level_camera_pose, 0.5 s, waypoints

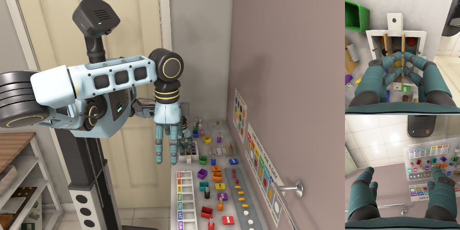R -25 375 546, 0 100 0, 15 0 99, 112, tips 19 -66 131, 19 66 131, -19 66 131, -19 -66 131. L 29 791 1105, 10 99 1, -99 10 0, 0, tips 19 7 130, 19 -7 131, -19 -7 130, -19 7 131. Base. Camera 831, -2 46 89, 100 5 0
R494594386500600500515500599112t500500500i500500500m500500500r500500500 L507698526510599501401510500000t500500500i500500500m500500500r500500500 B500500500

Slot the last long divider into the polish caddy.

L507698526511599501401511500008t500504500i500493500m500495500r500505500
